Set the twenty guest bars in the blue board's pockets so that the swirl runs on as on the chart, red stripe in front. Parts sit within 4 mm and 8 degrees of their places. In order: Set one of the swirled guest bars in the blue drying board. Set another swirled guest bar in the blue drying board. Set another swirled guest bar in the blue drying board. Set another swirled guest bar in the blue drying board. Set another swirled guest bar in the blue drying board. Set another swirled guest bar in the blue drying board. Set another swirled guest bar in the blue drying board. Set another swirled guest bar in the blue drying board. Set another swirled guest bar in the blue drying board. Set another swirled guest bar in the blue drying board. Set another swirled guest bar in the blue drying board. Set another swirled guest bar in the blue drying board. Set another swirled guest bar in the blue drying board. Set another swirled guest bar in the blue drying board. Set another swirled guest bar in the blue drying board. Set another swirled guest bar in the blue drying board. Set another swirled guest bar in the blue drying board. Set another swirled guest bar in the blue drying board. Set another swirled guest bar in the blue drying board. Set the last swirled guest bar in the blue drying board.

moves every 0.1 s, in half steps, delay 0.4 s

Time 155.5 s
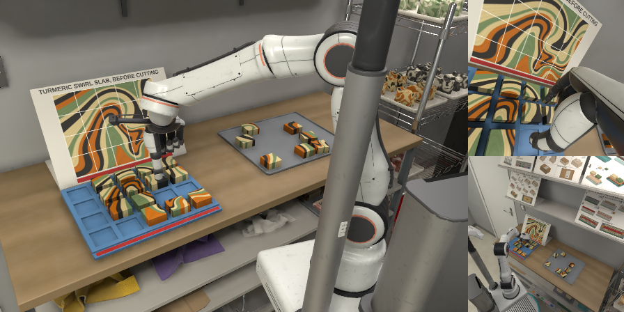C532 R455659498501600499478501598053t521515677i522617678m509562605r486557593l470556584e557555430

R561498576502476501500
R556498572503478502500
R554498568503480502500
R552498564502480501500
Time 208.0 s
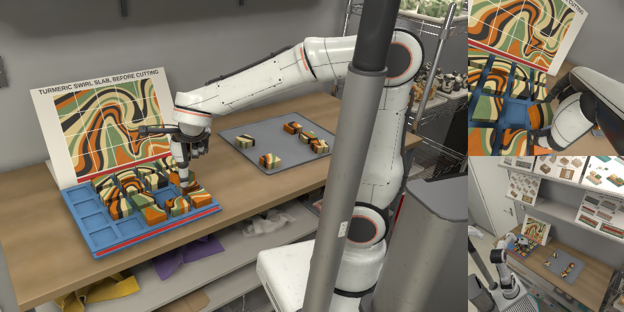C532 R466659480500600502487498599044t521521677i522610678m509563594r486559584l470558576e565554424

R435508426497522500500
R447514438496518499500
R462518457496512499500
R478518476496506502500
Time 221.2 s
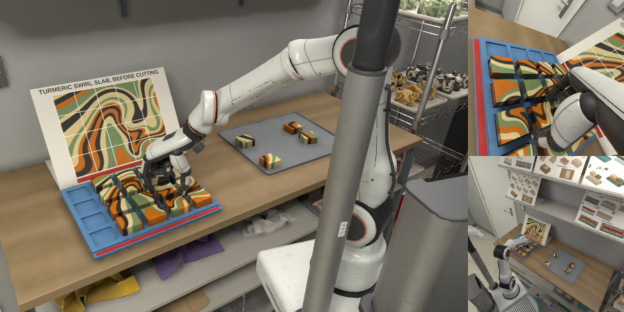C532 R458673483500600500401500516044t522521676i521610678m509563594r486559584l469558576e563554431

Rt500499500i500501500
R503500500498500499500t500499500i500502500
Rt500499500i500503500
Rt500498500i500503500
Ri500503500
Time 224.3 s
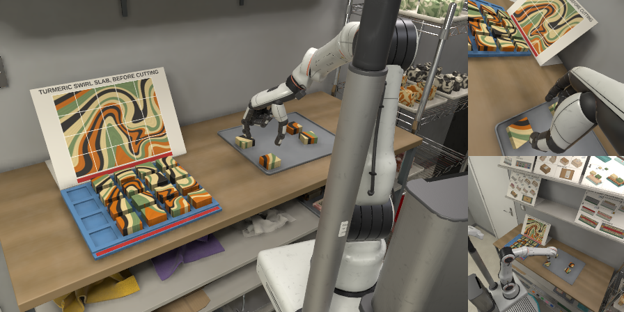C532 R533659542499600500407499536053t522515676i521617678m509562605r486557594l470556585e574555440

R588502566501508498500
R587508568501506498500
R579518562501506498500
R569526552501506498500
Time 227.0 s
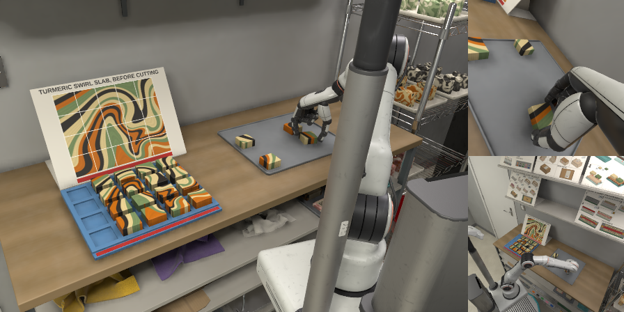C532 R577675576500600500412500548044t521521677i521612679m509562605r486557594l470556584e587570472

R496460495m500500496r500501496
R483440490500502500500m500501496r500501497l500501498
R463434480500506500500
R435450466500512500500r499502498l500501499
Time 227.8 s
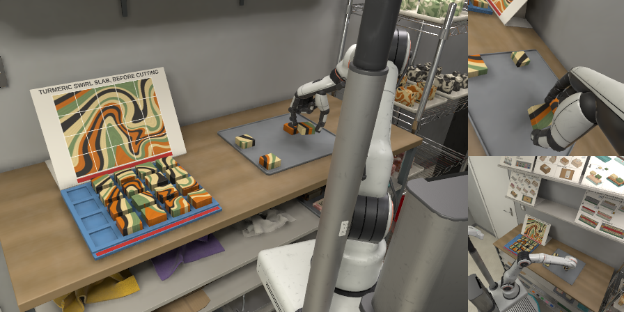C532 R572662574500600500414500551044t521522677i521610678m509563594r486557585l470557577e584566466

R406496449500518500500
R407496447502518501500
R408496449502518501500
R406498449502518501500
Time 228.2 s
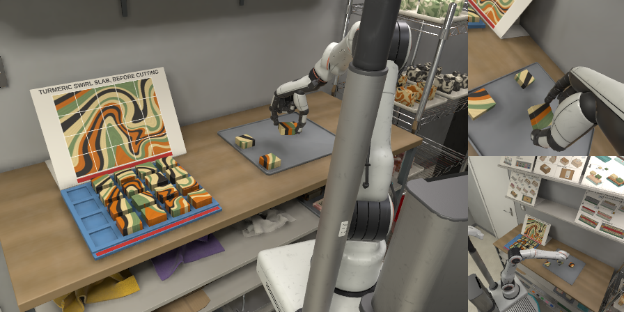C532 R552659563500600500422500563044t521522677i521610678m509563594r486559584l469558576e577558452

R407498450500518500500
R409498451499518502500
R410496453500518503500
R416496455500516503500
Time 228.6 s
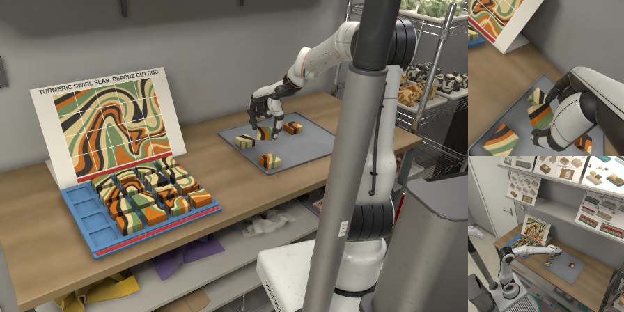C532 R528659551501600500433500574044t521522677i521610678m509563594r486559584l469558576e572554436

R419496454500514503500
R421498458500514503500
R421498458499516502500
R421498458499516502500
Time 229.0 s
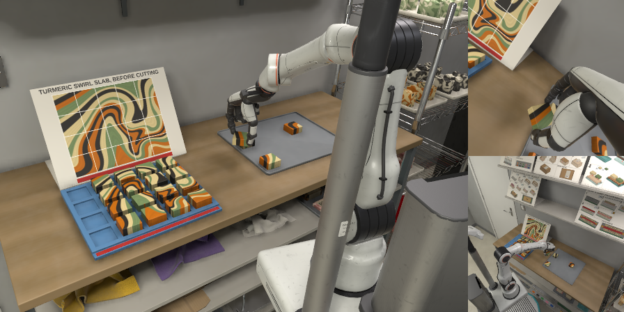C532 R508659541501600500444501583044t521522677i521610678m509563594r486559584l469558576e571553430

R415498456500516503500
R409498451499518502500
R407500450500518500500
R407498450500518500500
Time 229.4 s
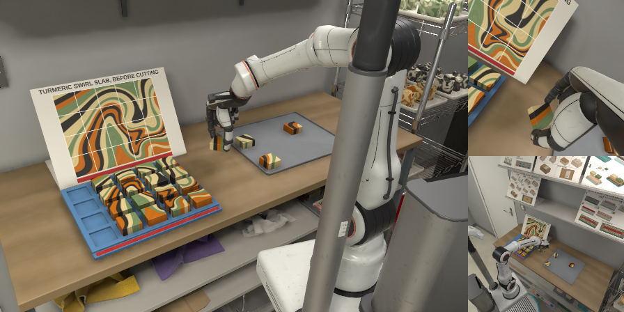C532 R491659532500600500454500589044t521522677i521610678m509563594r486559584l469558576e569554430

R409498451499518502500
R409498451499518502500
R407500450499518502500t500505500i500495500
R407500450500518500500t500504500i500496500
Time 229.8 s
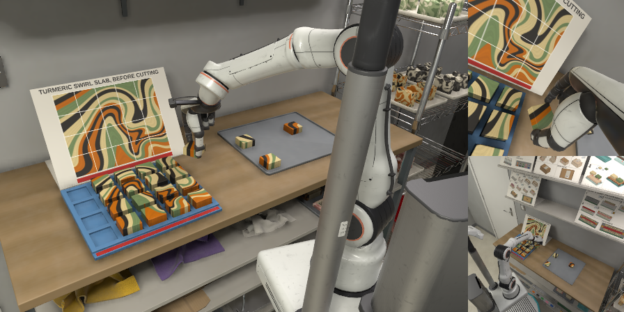C532 R470659521500600500467500594044t521522677i521610678m509563594r486559584l469558576e561555432

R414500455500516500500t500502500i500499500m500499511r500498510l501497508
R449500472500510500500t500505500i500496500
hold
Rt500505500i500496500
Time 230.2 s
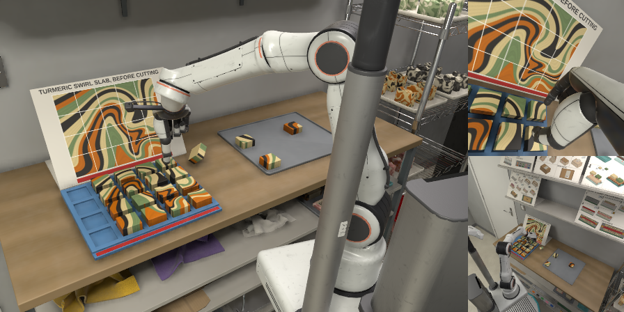C532 R450659510500600500481500598033t522529677i521603678m509563594r486559584l469558576e548558435

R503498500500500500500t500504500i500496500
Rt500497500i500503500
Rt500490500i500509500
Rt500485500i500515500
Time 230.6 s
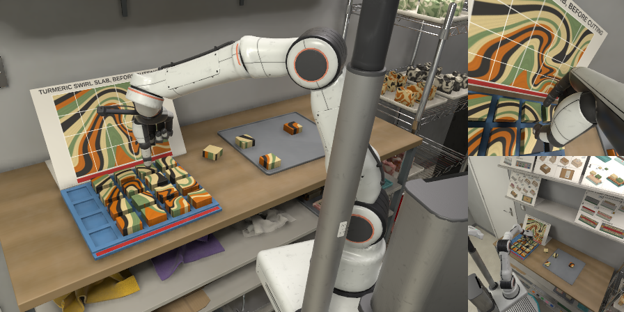C532 R443659507500600501486500599025t522534677i522599678m509562605r486557594l470555584e542560436

R503498500497500500500t500485500i500515500
hold
R503498500500500500500
hold
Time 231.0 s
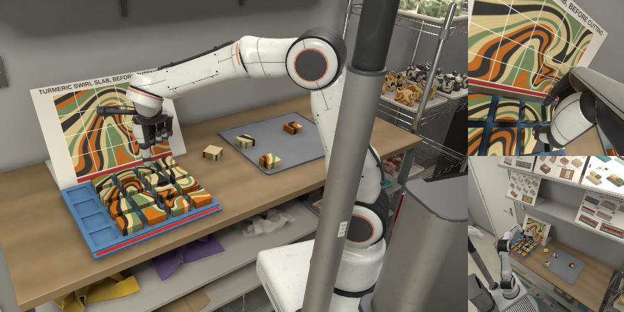C532 R443659507501600501486499599038t522526677i522608678m509562605r486557594l470555584e542561436

R503496500
R504484498
R508466499500502500500
R524446495500508500500
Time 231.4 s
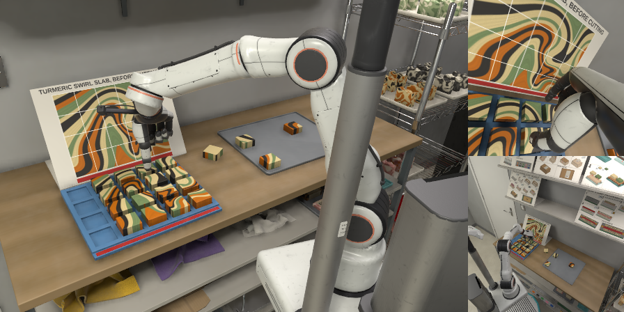C532 R443659507501600500486500599052t522516677i522617678m509562605r486557594l470555584e542561436

R543434492500512500500
R567440488500520500500
R588456486500528500500
R599474485500532500500
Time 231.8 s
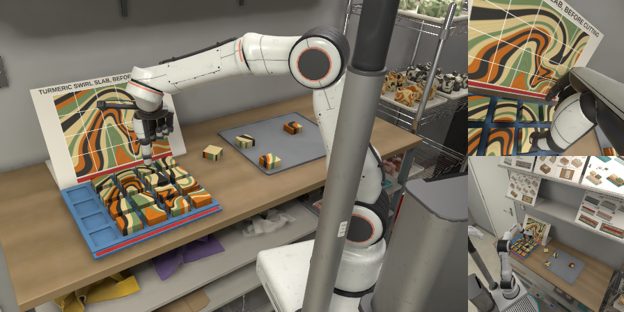C532 R444655506501600500488500599052t522516677i522617678m509562605r486557594l470555584e543560435

R603486483498532499500
R606496482500532497500
R606498482500534497500
R599500482498532496500
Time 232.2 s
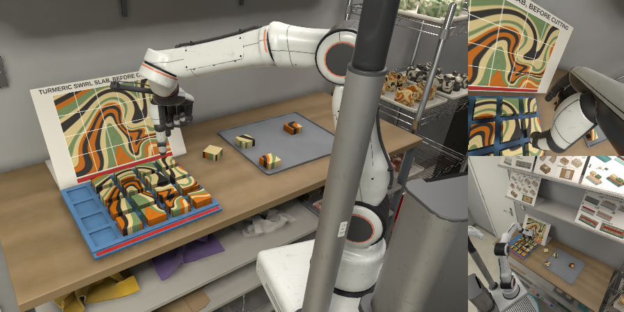C532 R462643503499600500508500600052t522516677i522617678m509562605r486557594l470555584e558555429

R589500485498528496500
R570500490500522497500
R550500493500516497500
R528500496
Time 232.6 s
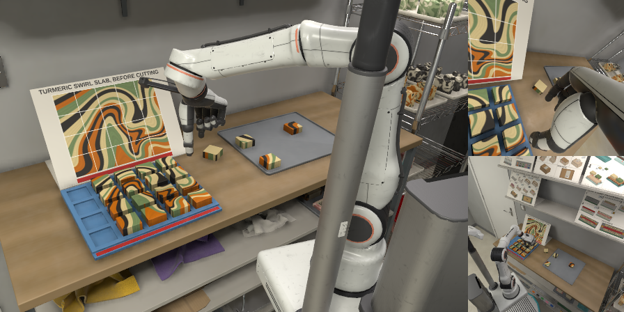C532 R484642500498600500532500595052t522516677i522617678m509562605r486557594l470555584e571553424

R511500498498504496500
R503500500
hold
hold
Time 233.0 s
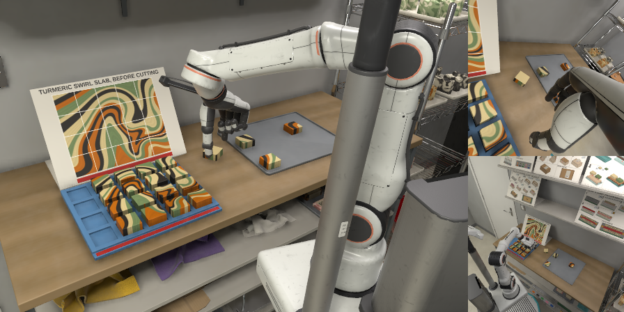C532 R495642498498600500543500590052t522516677i522617678m509562605r486557594l470555584e577553421

hold
R502500501
R503500502
hold
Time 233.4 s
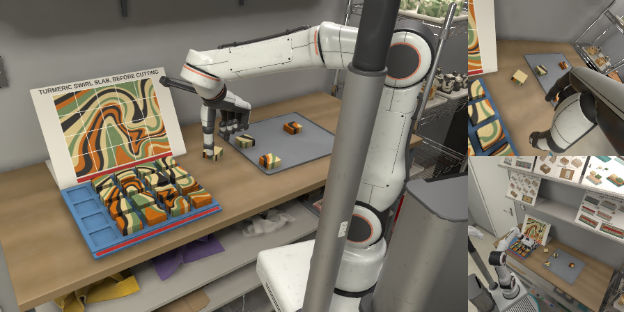C532 R495642498500600500544500590052t522516677i522617678m509562605r486557594l470555584e576553421

hold
R519500512502494501500
R535500526500488500500
R554498541500484500500
R566498552502480501500
R577498560502476501500
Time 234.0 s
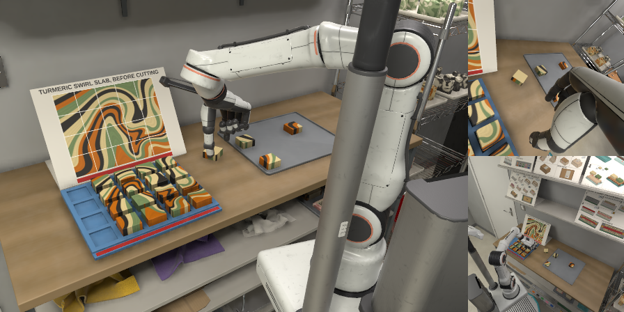C532 R495642498500600500544500590052t522516677i522617678m509562605r486557594l470555584e576553421

R584498565502474501500
R584498565502474501500
R585498566503474500500
R584496568504472501500
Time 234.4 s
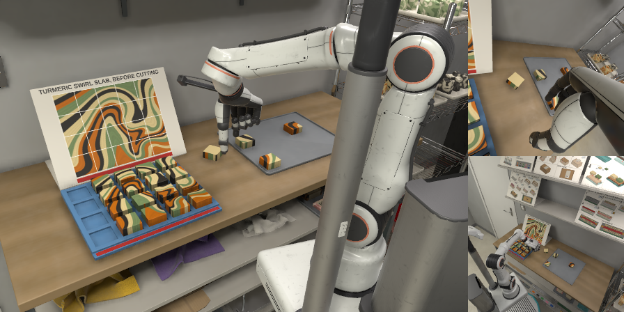C532 R506643507500600499532501595053t522516677i522617678m509562605r486557594l470555584e583554417

R582498567504474501500
R582498564506476499500
R580498563504476498500
R579498562503476500500
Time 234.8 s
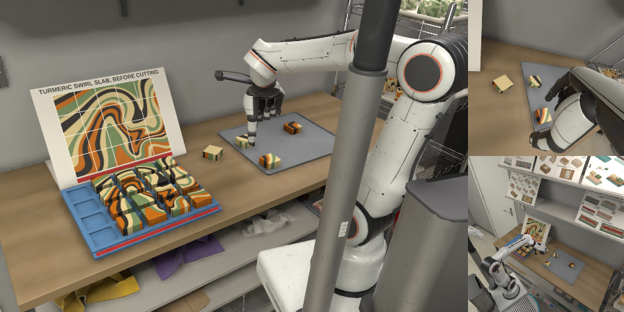C532 R526643523500600498509502600053t522516677i522617678m509562605r486557594l470555584e584555407

R576498562504478501500
R576498559503478500500
R572498557503480500500
R561500548503482500500
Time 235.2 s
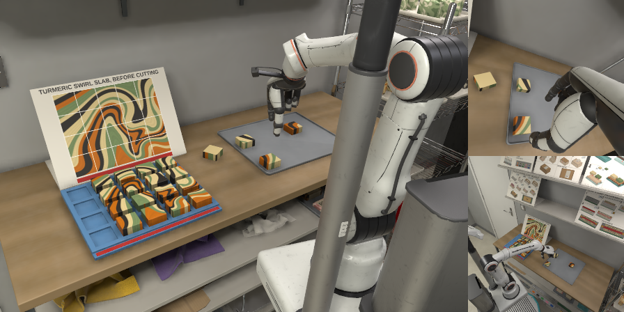C532 R541643535500600498491502600053t522516677i522617678m509562605r486557594l470555584e579554408

R544500535503486500500
R527498520503492500500
hold
hold
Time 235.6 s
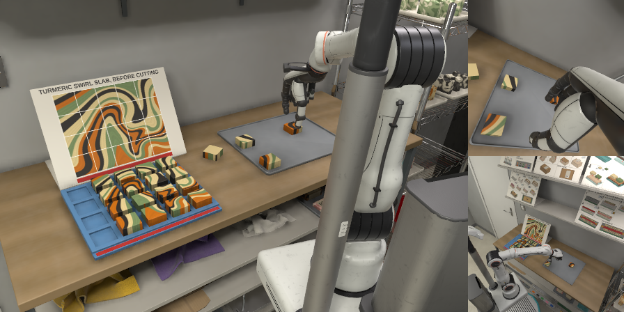C532 R556642548500600499473501596053t522516677i522617678m509562605r486557594l470555584e575553418

hold
hold
hold
R500500497
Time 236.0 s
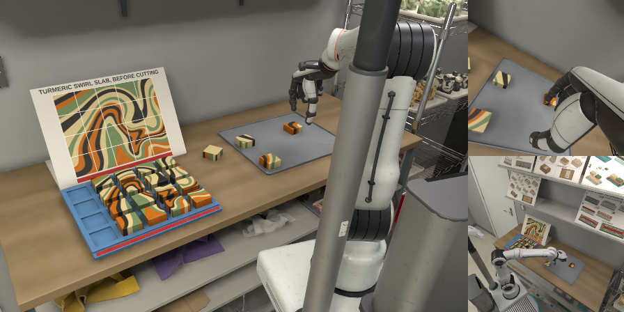C532 R563642554499600500466500594053t522516677i522617678m509562605r486557594l470555584e575553424

hold
hold
hold
R484498498498496503500
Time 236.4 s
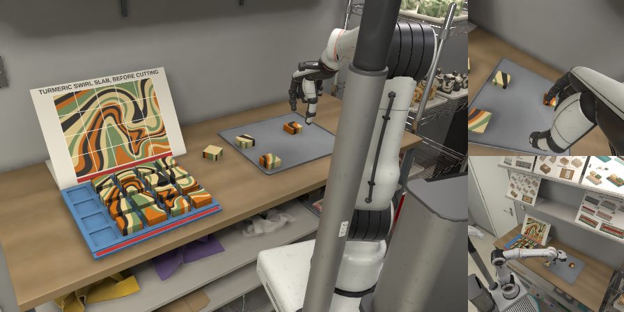C532 R563642553500600500467500594053t522516677i522617678m509562605r486557594l470555584e575553424

R468498496497490508500
R451500496496482512500
R436500495494478515500
R425500496491476518500
R418500496487472520500
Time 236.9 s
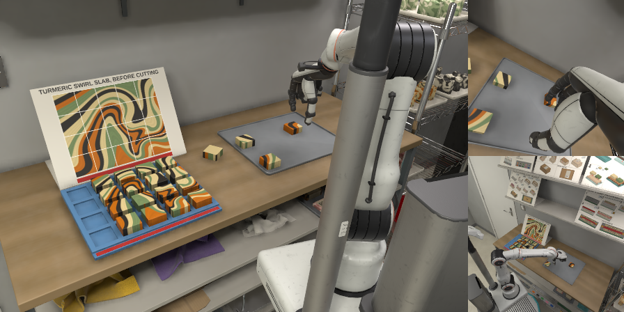C532 R560642553498600499465500594053t522516677i522617678m509562605r486557594l470555584e575553424

R416500495487472520500
R415500496487472520500
R414500495487472520500
R415502496486472519500
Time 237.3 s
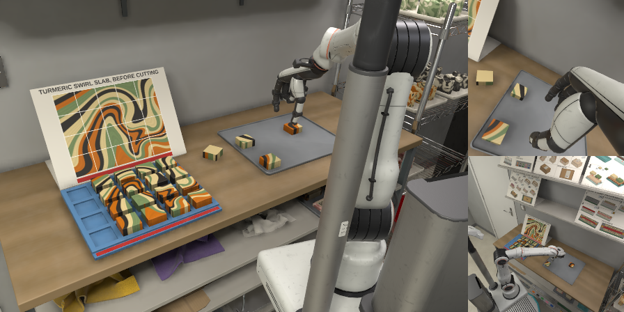C532 R545642552488599492449501586053t522516677i522617678m509562605r486557594l470555584e575554432

R415508496484474518500
R412514497482474517500
R412522497482472517500
R415534496482472517500
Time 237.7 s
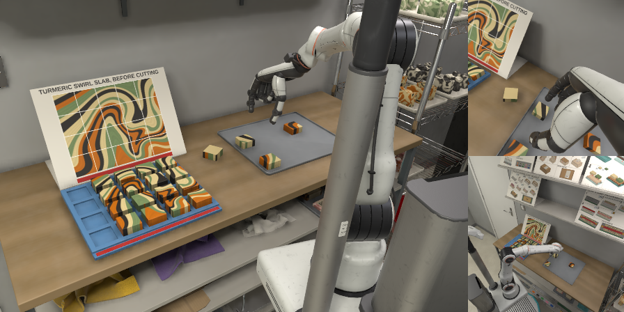C532 R525643550479595479431501573053t522516677i522617678m509562605r486557594l470555584e573556445

R421552496482476514500
R428568496484478511500
R448576496488484509500
R470576497492492507500
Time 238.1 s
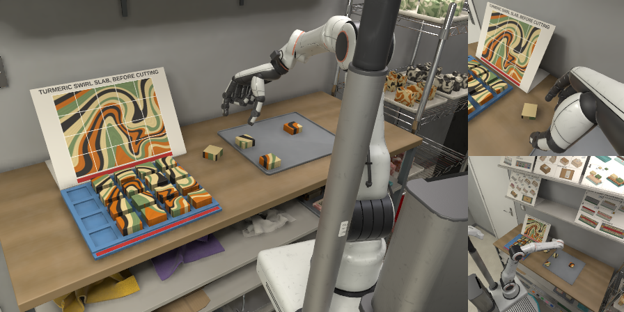C532 R508645549475590464419501559053t522516677i522617678m509562605r486557594l470555584e569561458

R487560498496498505500
R497540498
R501520498
hold
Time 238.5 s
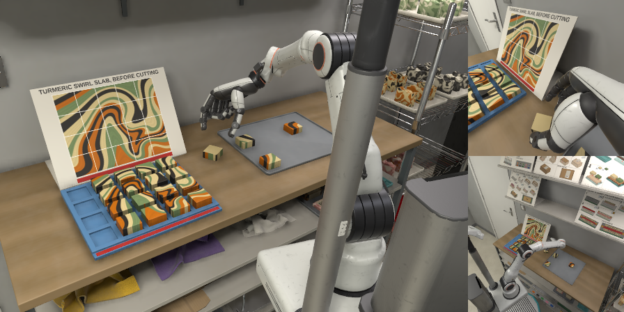C532 R493659548477583450410501543053t522516677i522617678m509562605r486557594l470555584e562572475

hold
hold
hold
hold
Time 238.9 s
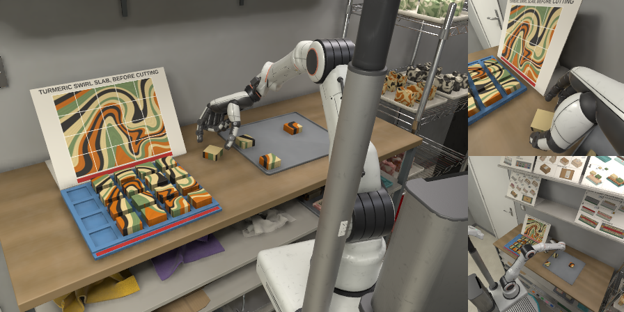C532 R491668547476582448409500542053t522516677i522617678m509562605r486557594l470555584e561576479

R504498498
hold
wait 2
R498510499500498500500t500504500i500499500
R496524499t500509499i500495500m500500498r500500498l501501499
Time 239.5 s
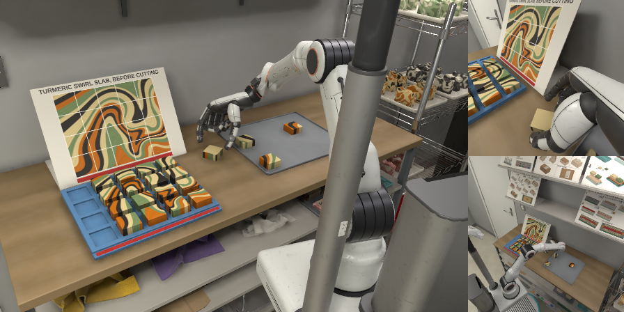C532 R491669548476582448409500543053t522516677i522617678m509562605r486557594l470555584e561576479

R497532498t500505500i500498500m499500500r501500500l501500500
R500528497t500503500i500495500m500500501r500500501
R501524498t500501500i500497500m500500501r500500501
R501518498t500505500i500494500m500500497r500501497l500501498
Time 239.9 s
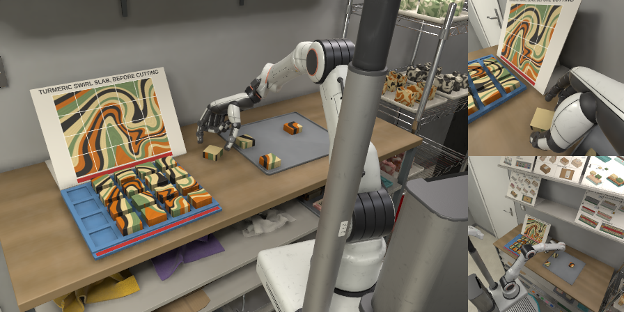C532 R491670548476582448409500542050t522518677i522617678m509562605r486557594l470555584e561576480

R503510500t500503500m500500501r500501500l500501500
R503504500t500504500i500495500m500500501r500500501l500500501
R501500498t500504500i500496500
Rt500504500i500496500
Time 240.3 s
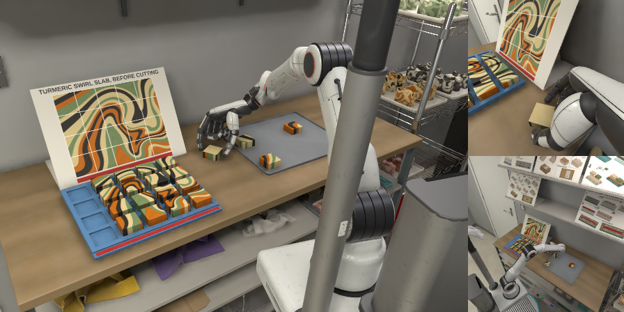C532 R490677548476582447409500542042t522523676i522611678m509562605r486557594l470555584e560578482

Rt499504500i499496500
Rt499504500i499496500
Rt500504500i500495500
Rt500499500i500495500
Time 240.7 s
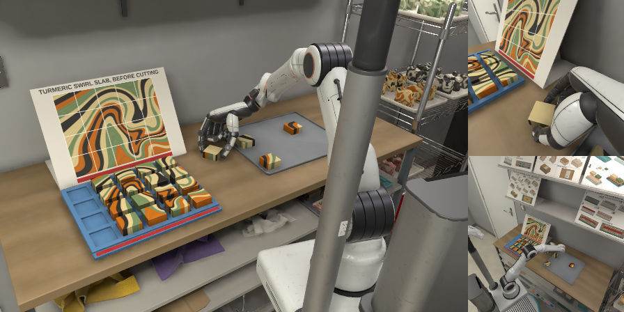C532 R491678548476582448409500542034t522528677i522605678m509562605r486557594l470555585e560579483

Rt500502499i500497499
Rt500508499i500493499m500500497r500500497l500501497
R501496498t501514498i501490498m500499495r500500496l501501496
R501480498i501489498m500500495r500500496
R503462500500502500500t501513498i502487498m500500495r500500496l501501496
R512446501503512500500m500500496r500500496
R522442504504522498500m500500496r500500496l501501497
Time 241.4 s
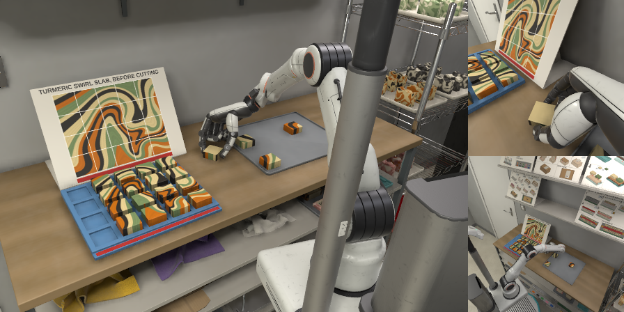C532 R491678548476582448409500542029t522531676i521601678m509562604r486557593l470556584e560579483

R530452503506528495500i501487497m500500496r500501496l500501497
R534468505508532493500m500500496r499501496l500501497
R534478505510534493500m500500496r499501496l500501497
R534482505512534491500
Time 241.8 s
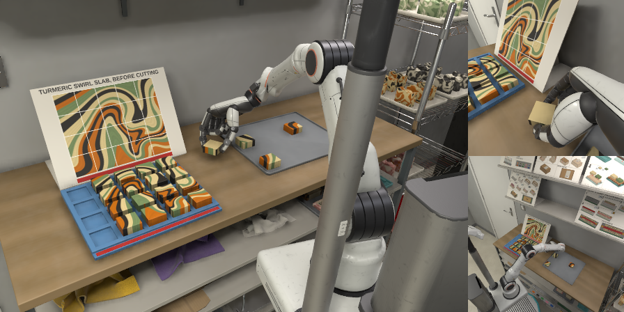C532 R492669548473582450412500547027t522533677i522601678m509561597r486557587l470557578e562573476

R532484504511532488500m500501497r500502498l500501498
R532486507512532487500
R532490507513530482500m500502498r500502498
R532490507513528480500
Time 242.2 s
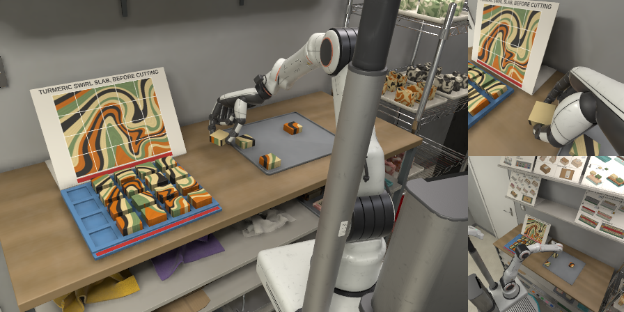C532 R498663550466586463426500568027t521533677i521600678m509562592r486558582l469559574e567563462

R531492506514526478500
R531492506514526475500
R530494507513522472500
R528494509513520472500
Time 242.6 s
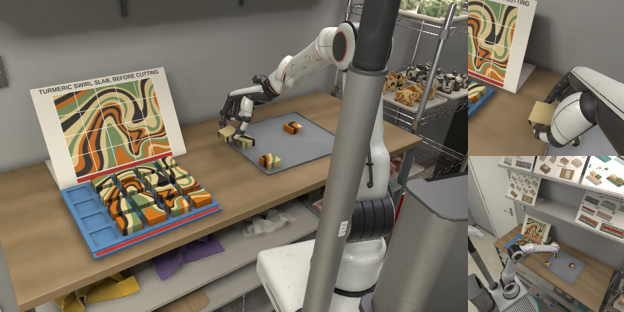C532 R505661553468592478445501583028t522533677i521600678m509564589r486560580l469560573e568558450

R523494510512516474500
R521496508510514473500
R521500508509512472500
R518500509509510472500
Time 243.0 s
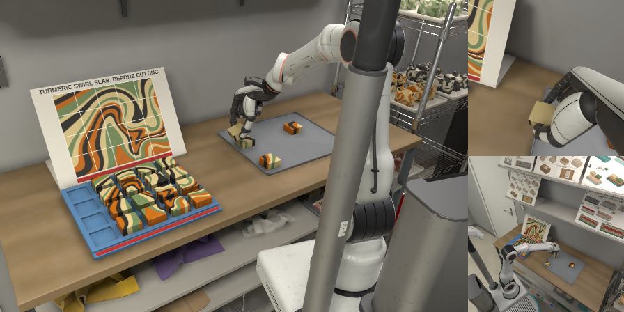C532 R513661556482598492462501592028t522533677i521600678m509564589r486560580l469560572e569555441

R520500510508510469500
R523500510508508466500
R523502512508506463500
R523504512509506462500
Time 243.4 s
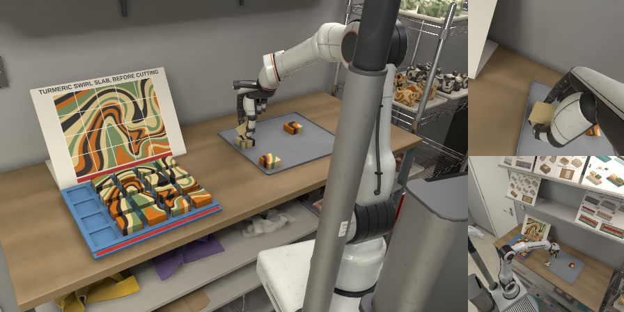C532 R518661558498600499472500596028t522533677i521600678m509564589r486560580l469560572e568555439

R522506511509504462500
R522506511509502462500
R522508511507502460500
R520512510507500460500
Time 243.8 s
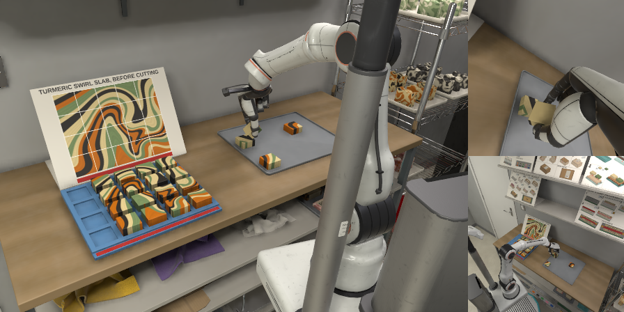C532 R525661561524597505479501598028t522533677i521600678m509564589r486560580l469560572e564556442

R520512510507498460500
R521514508507498460500
R520518507509496462500
R518522506509496464500
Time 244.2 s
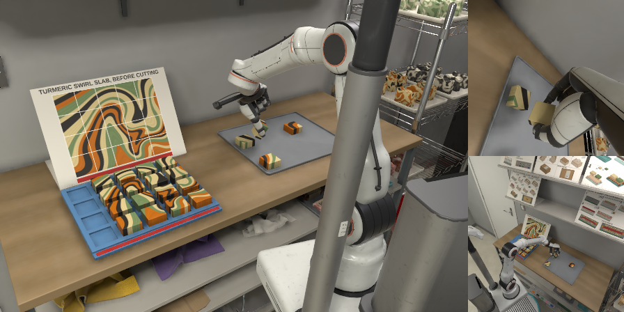C532 R531662563549587509482500598028t522533677i521600678m509564589r486560580l469560572e558558448

R516524505507496470500
R510528503504496478500
R506524502502496487500
R503512500502498494500
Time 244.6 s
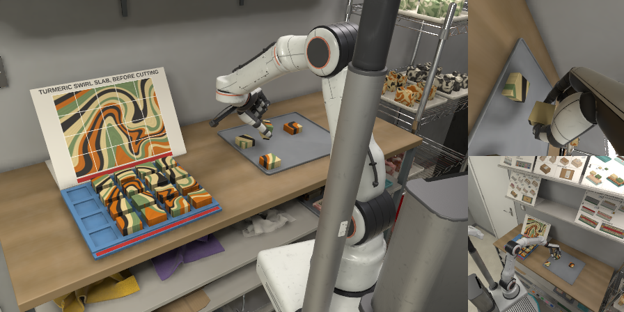C532 R535665565568572514480500598028t522533677i521600678m509564589r486560580l469560572e553561452

hold
hold
hold
R503508500
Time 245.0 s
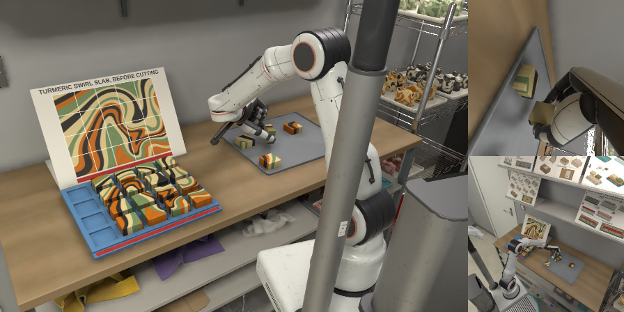C532 R538670567579559518477500597028t522533677i521600678m509564589r486560580l469560572e548565458

R504518498
R504520498
R501512498
R501506498
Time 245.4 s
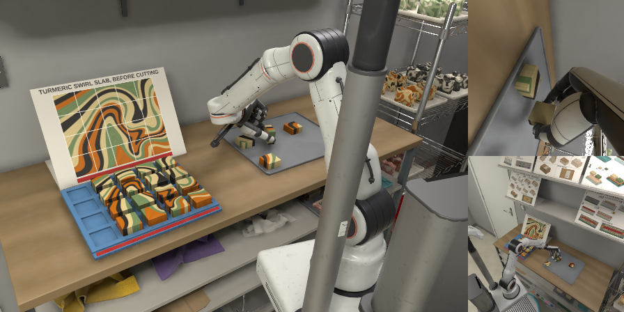C532 R538670567579558518477500597028t522533677i521600678m509564589r486560580l469560572e547565458

R501502498t500510498i501491498
Rt500503500i500497500
Rt501499500i501500500
Rt501499500i501501500
